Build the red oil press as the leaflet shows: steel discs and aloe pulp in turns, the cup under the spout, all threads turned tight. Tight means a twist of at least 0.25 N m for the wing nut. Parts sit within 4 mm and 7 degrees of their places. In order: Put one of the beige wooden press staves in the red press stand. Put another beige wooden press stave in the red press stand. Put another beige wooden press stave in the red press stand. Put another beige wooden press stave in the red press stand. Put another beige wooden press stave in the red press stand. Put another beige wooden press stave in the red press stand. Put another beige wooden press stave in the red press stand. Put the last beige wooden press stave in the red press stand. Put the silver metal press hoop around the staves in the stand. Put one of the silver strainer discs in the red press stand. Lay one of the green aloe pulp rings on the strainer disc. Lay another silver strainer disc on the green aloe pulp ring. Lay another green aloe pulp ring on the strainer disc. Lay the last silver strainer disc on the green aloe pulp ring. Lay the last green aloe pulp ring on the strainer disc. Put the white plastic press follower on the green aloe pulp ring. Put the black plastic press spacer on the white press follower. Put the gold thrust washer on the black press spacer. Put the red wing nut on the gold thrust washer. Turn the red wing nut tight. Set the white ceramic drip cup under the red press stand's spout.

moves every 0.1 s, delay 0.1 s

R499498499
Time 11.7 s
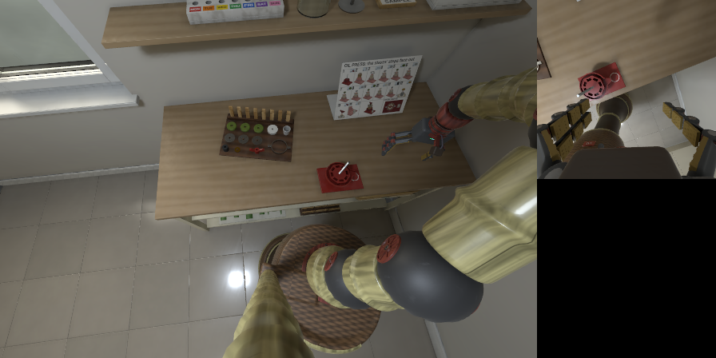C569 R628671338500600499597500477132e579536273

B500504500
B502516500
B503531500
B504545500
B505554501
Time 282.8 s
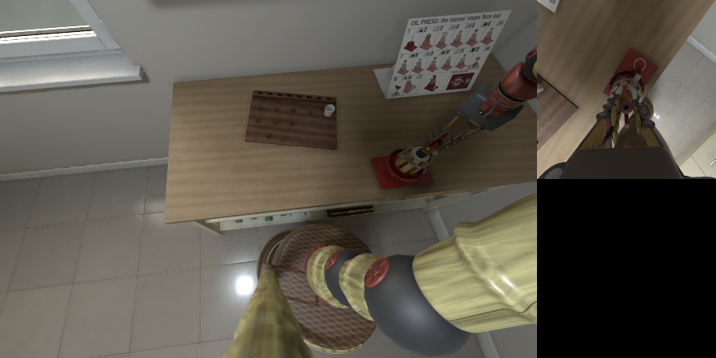C569 R632635331500600500567500426024e568529257

hold
hold
hold
R499500499
R499501499
R499503499
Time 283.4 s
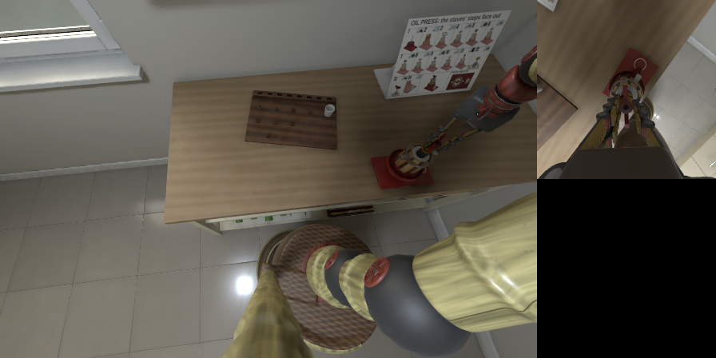C569 R632637331500600500567500426024e569529257

R499502499500501500500
R499502499500507500500
R499503499500516500500
R499503499500529500500
R499503499500541500500
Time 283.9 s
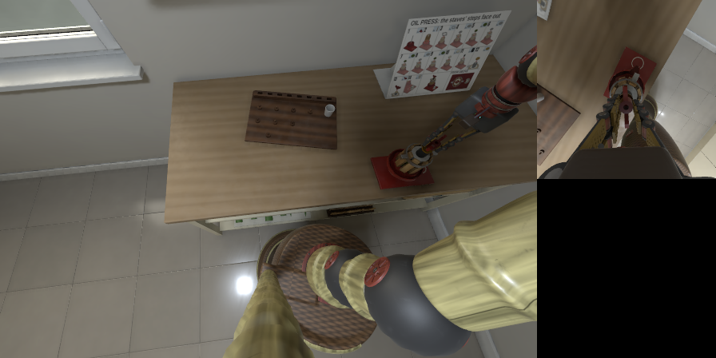C569 R632637331500600500555499416024e569529258

R499503499501549500500
R499503499501553500500
R499503500501555501500
R499503500500555501500
R499503500500555500500
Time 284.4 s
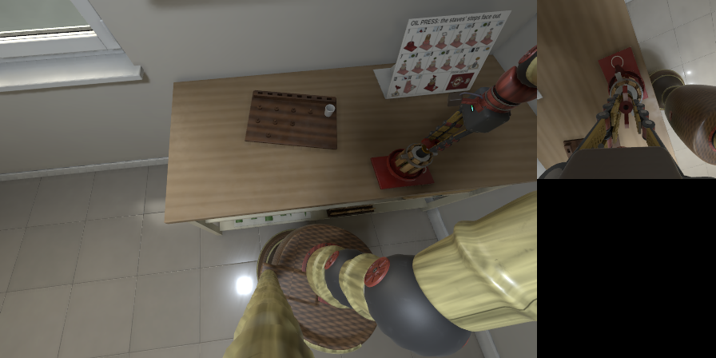C569 R632637331500600500470500405024e569529258

R499503500500555500500
R500503499501552500500
R500503499501547500500
R500503499500537500500
R500503499500525500500
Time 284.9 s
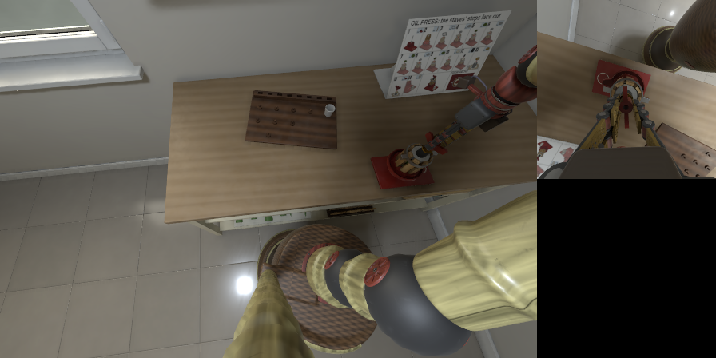C569 R632637332500600500407500463024e569529258

R500503499500513500500
hold
hold
R500503499500501500516
hold
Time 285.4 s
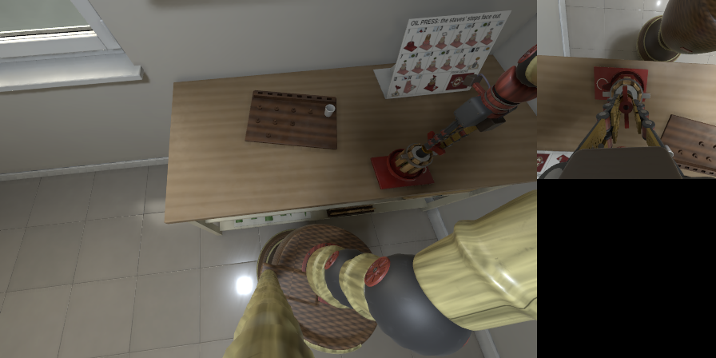C569 R632637332500600500402500479024e569529258

hold
hold
hold
hold
hold
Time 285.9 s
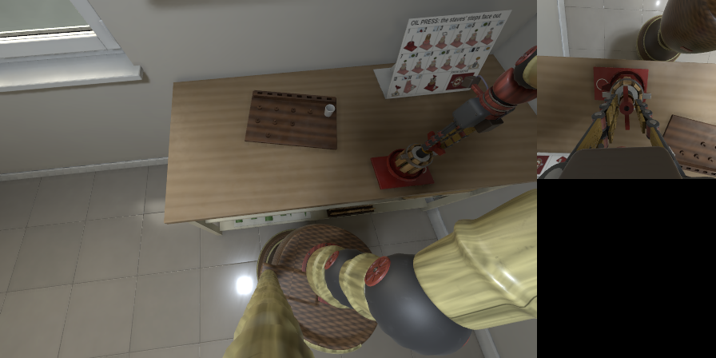C569 R632639331500600499402500480040e569530258

hold
R499498499500500500530
R502496500
R504494501
R506493501
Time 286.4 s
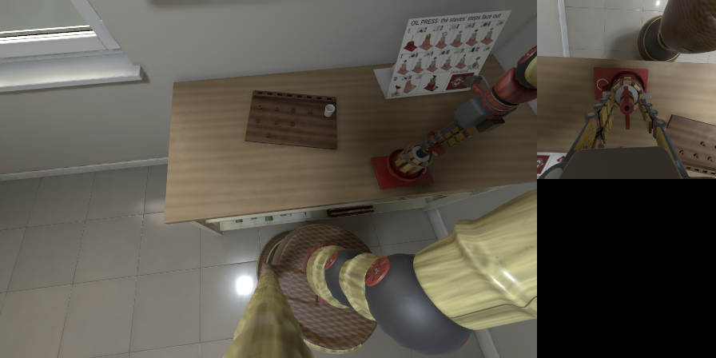C569 R633637332500600499402500480059e570530258

R505494500
R503496499
hold
R499498499
hold
R499498500
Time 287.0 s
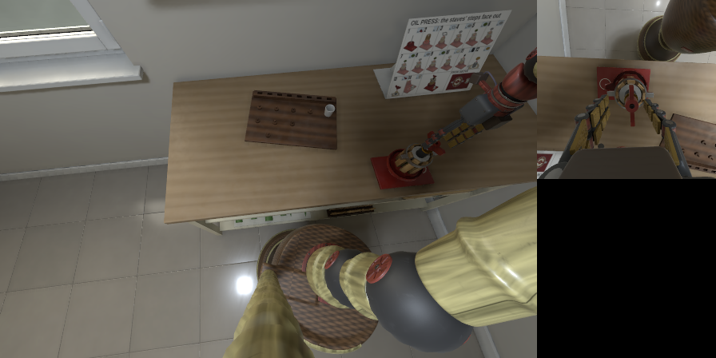C569 R634636332500600499402500480070e570530259

R499498503500498500500
R499499508500496500500
R501499514500494500500
R504499519500492500500
R509500520501491500500
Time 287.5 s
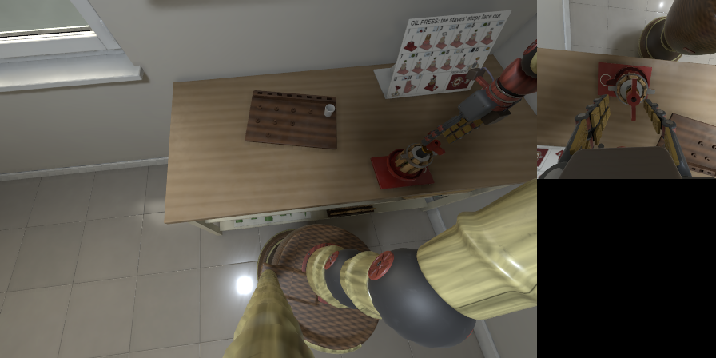C569 R635636336500600499404500474070e572530261

R514499518501490500500
R519499511501490500500
R521498504500490499500
R521499496500490499500
R518498491500489500500
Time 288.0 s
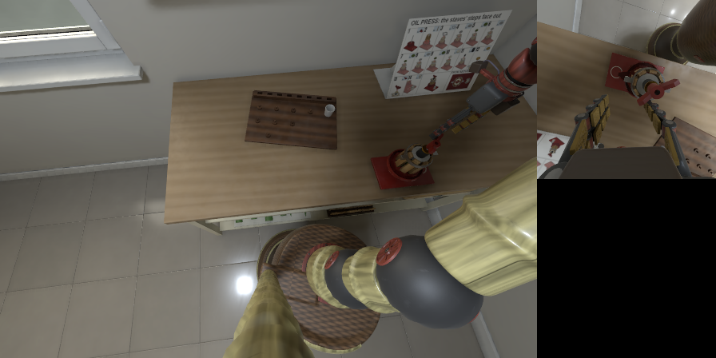C569 R644636342500600499411500455070e579534268

R512499484501489500500
R506499480501490499500
R497499478500490499500
R489498480499489500500
R482498484500489500500
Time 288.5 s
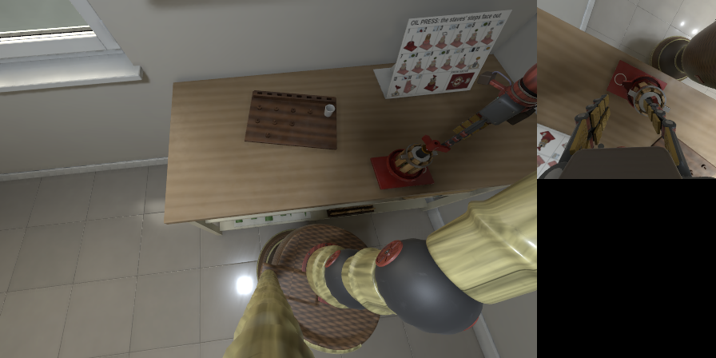C569 R646637334500600500421500439070e577532264

R478498489500490500500
R474499495500490500500
R472499503499490500500
R474499511499490500500
R475499520500490501500
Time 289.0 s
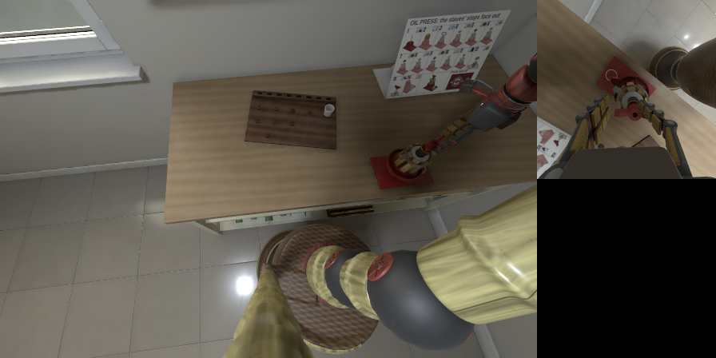C569 R634637333501600499433500425069e570530260

R483499523500490501500
R491499524501490501500
R499499523501490500500
R506499522501490500500
R512499518501489500500
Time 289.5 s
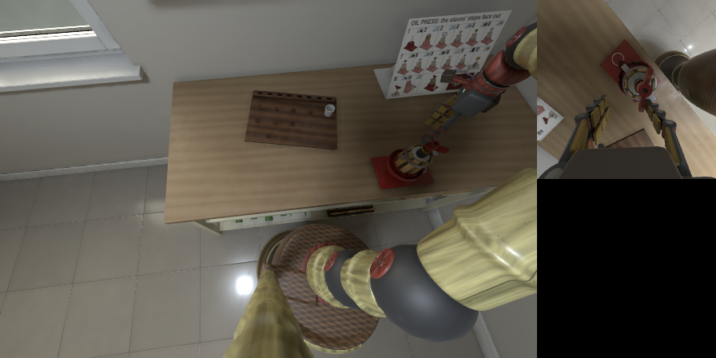C569 R631637344501600499447500415070e572531265

R517499512501489500500
R520498503500490500500
R519498496500490500500
R516498489501490500500
R512499483501490500500
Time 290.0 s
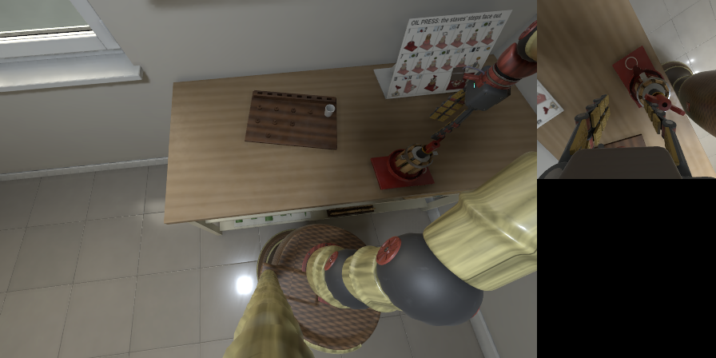C569 R640637346500600500465500406070e578534269

R505499478500489499500
R498499476499489499500
R489498478500489499500
R483499480500490500500
R477498485500490500500
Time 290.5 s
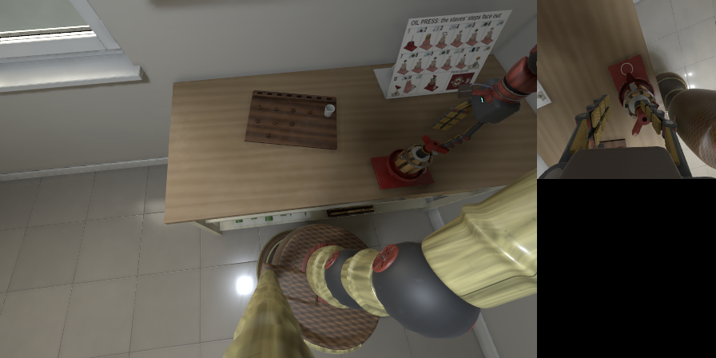C569 R638638336500600500484500401068e573531262

R473498491499490500500
R468499500499490501500
R471499508500490500500
R476499514500490501500
R482499518500490501500
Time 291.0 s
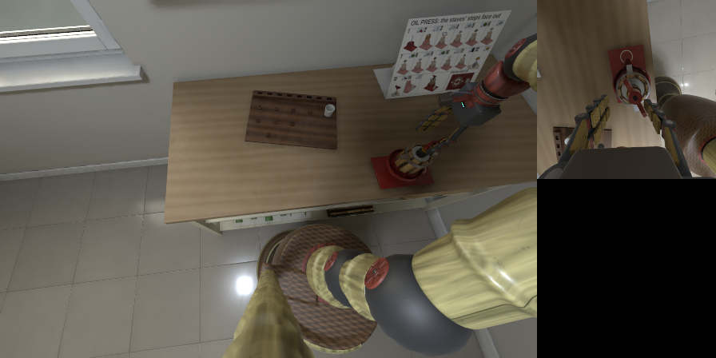C569 R626638337501600500502500400070e568530259

R490499522500490501500
R497499522500490500500
R505499520500490500500
R511499516501489500500
R516499510501489500500
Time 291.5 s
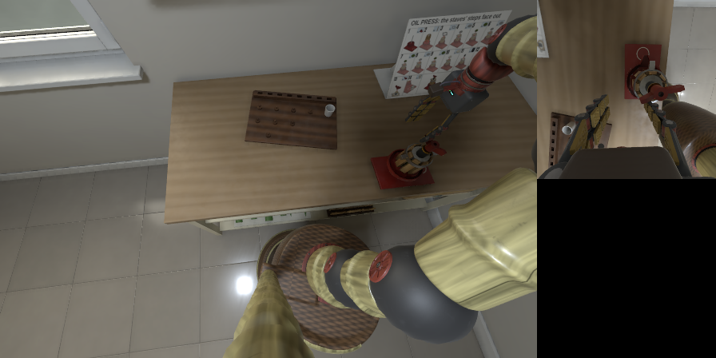C569 R625638347500600499521499402070e571532267

R519498503501490500500
R519498494500490500500
R518498487500489500500
R513499481501489500500
R507499477501490500500
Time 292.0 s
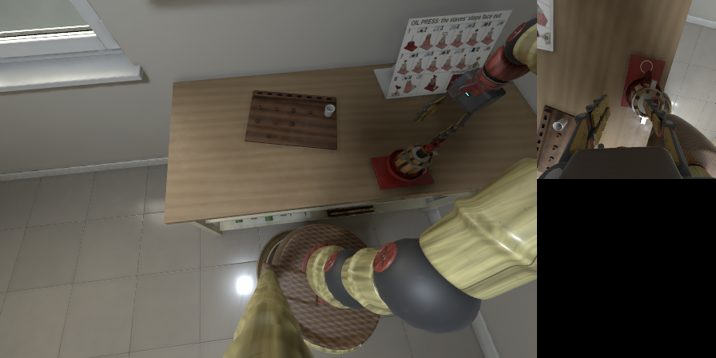C569 R634638344500600500539500408070e574532267

R499499474500490499500
R492499474499490499500
R484498477499490500500
R476498480499490501500
R473498488500490500500
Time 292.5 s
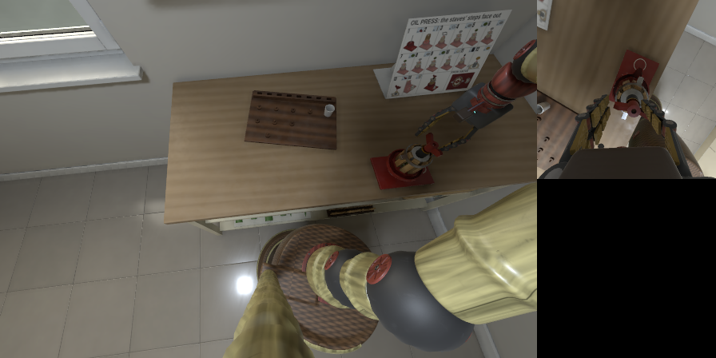C569 R630638334500600500554500416069e570530260

R472499495500490500500
R473499503499489500500
R476499510499489500500
R482500516500490501500
R489499519500490501500
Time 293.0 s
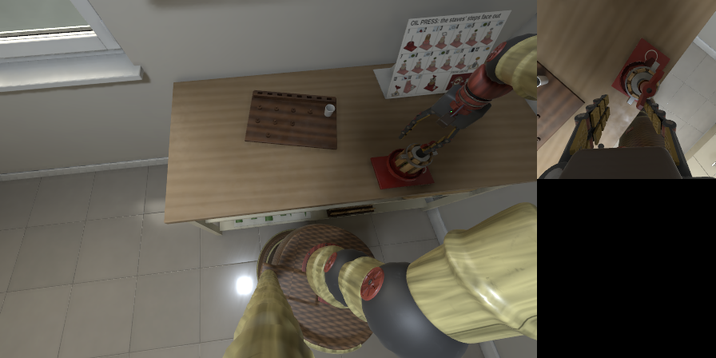C569 R617638336501600499570499429070e564529256

R497499519500490501500
R504499518501490500500
R512499514501490500500
R517498509501489500500
R521499502500489500500
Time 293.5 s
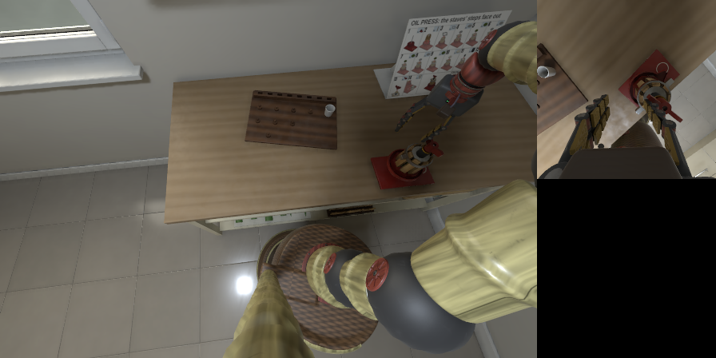C569 R620639344500600499582500443070e568530263

R522499494500490500500
R519499486500490500500
R516498480501490500500
R509499477501490499500
R504499476500491499500
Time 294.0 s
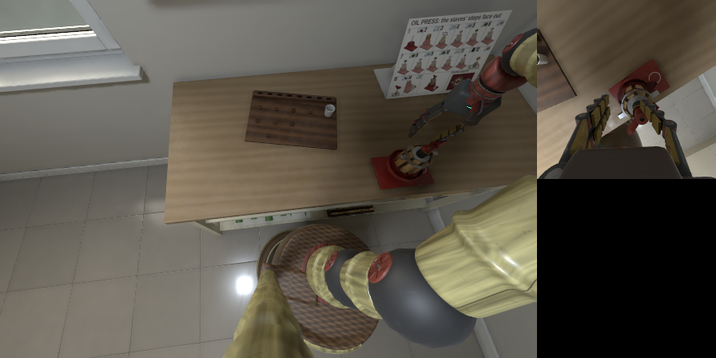C569 R629639339500600500590501457069e570531262

R500499480499493499500
R497499484499496500500
hold
R499498498
R499498499499500500500
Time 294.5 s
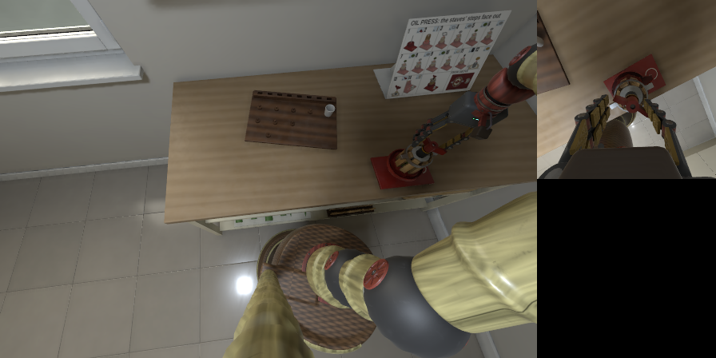C569 R629639332500600500594500466070e568529258

hold
R499498499500499500500
R499499499500494500500
R500499499500487500500
R500499499500477500500
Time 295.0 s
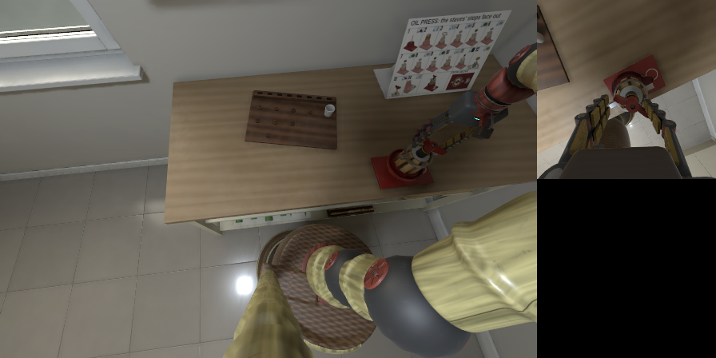C569 R629639332500600499597500474070e568530258

R501499499500468500466
R502500498500461500500
R503500497500458500500
R504500497500459500500
R504500497500463500500
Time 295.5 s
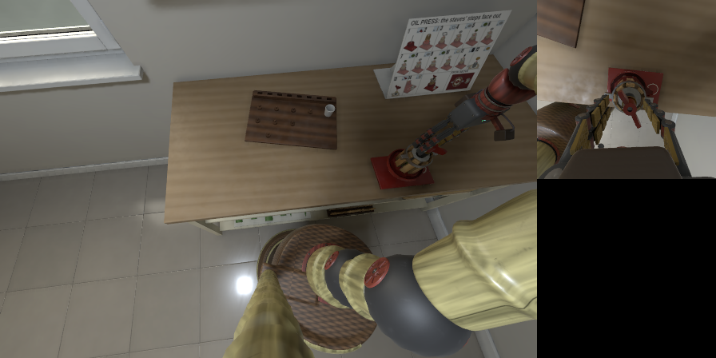C569 R630639332500600499592500540062e569530258

R503500498500472500500
R502499498500481499462
R501498498500490499500
hold
hold
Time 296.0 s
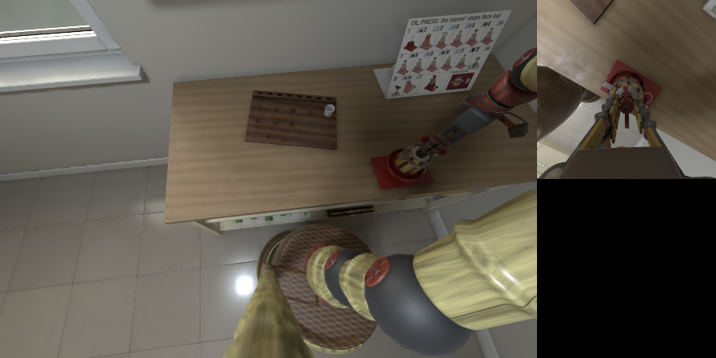C569 R632640331501600499575500566025e569530258

hold
hold
R499499499500501500500
R499499499500507500490
R499499499500515500500
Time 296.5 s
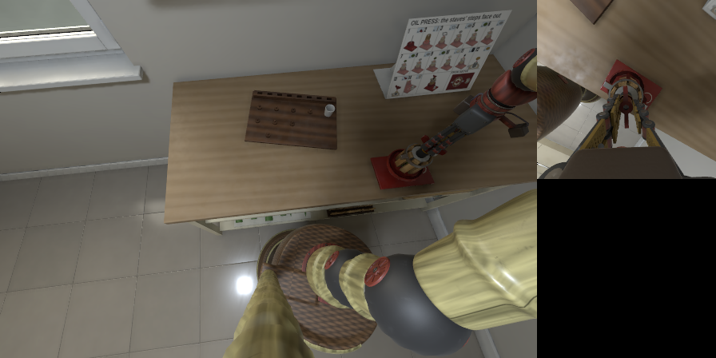C569 R632640331501600499576500565024e569530258

R498499499501527500500
R498499499501537500500
R498499499500545500500
R498499499500548500500
R497499499500550500500
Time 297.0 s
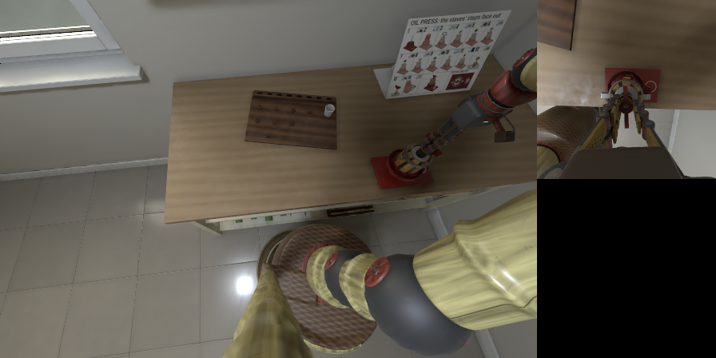C569 R632640331501600499600499502024e569530258

R497499499501550500500
R497499499501550500500
R497499500501550500500
R497499500500548501500
R497499500501542501500
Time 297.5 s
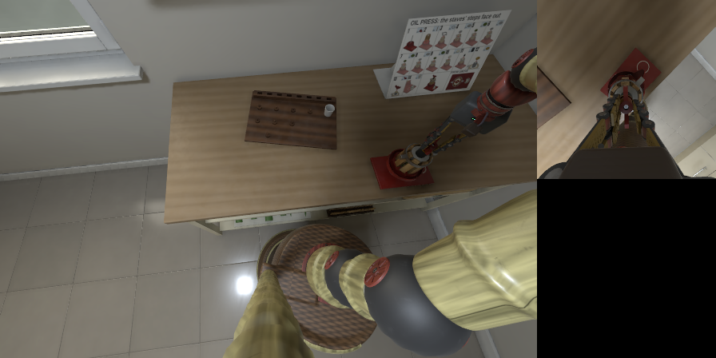C569 R631640331501600499571499430024e569530258

R497499500501529500500
R497499500500518500500
R498499501500515500500
R498499501501518501500
R498499501501521500500
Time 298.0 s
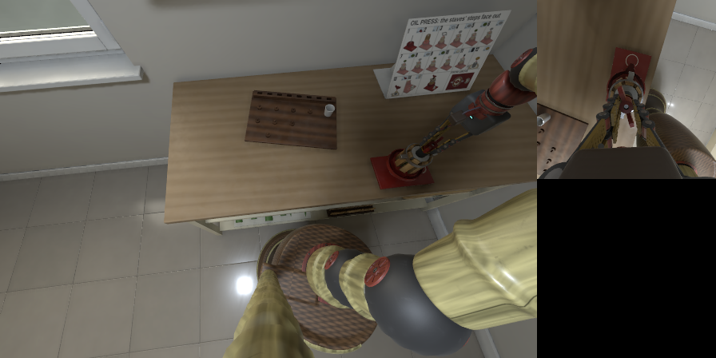C569 R631640331500600499532499405024e569530259

R498499501501523500500
R498499501501523500500
R499499501501524500500
R499499500501524500500
R499499500500523500500
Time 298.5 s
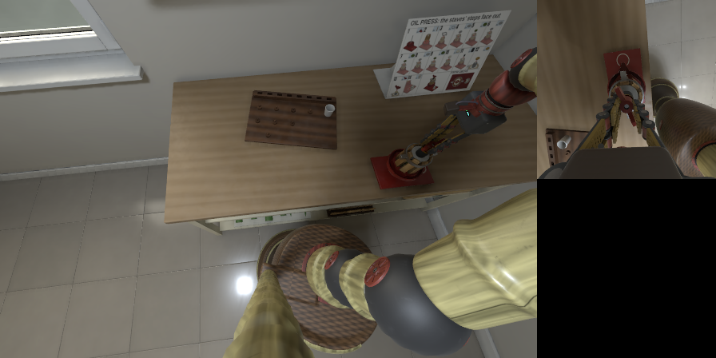C569 R631640332501600499499499400025e569530259

R499499500501519500490
R500499499501514500500
R501499499501509500500
hold
hold
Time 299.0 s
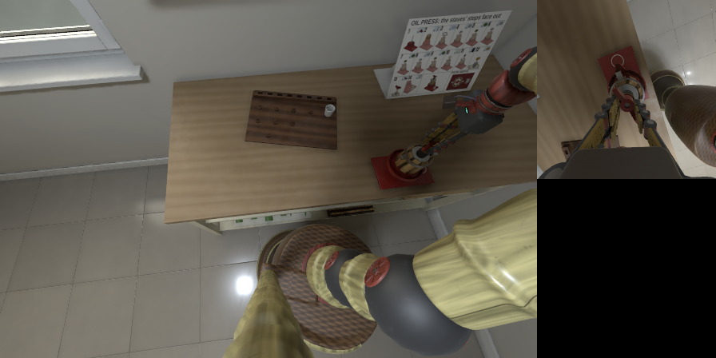C569 R631640332501600499480499402028e570530258

hold
hold
R501499498500504500516
hold
hold
R499498499
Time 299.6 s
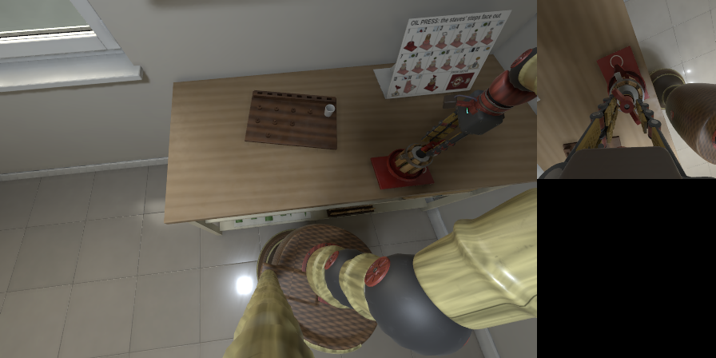C569 R631640331500600499477499403044e569530258

hold
hold
hold
hold
R499494499
R499487499
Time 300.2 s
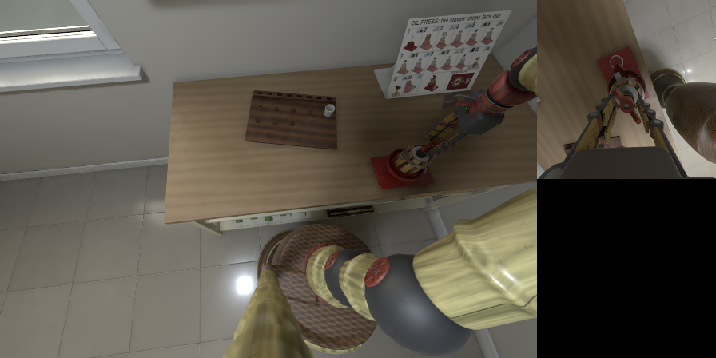C569 R631640331500600499476499403044e569530258

R498477501
R496470504500500500513
R489470511500500499500
R482476518500500498500
R474489528500500497500
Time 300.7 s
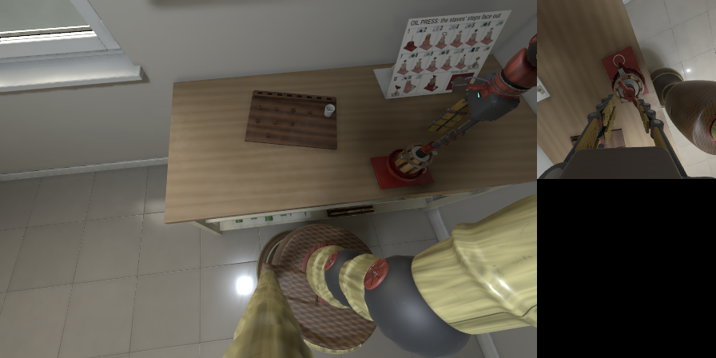C569 R627627336502600499476500403047e566528257

R467502535499500497500
R462513541499500497500
R460517544499500496500
R459518544500500496500
R458518543500499496500
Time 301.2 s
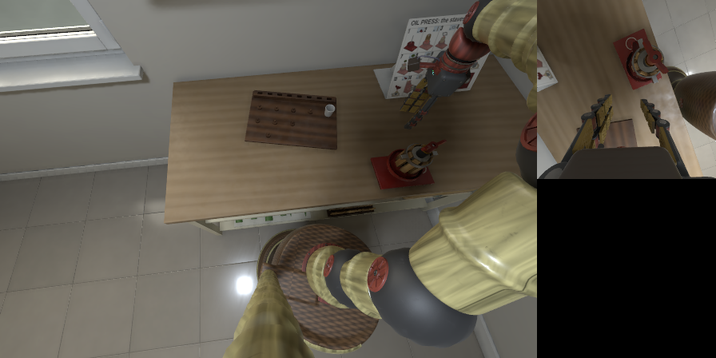C569 R611632355509600497476499403057e565530264

R459517543500499497500
R459518544500500497500
R460518545500500496500
R460518544500500496500
R460517544500500496500
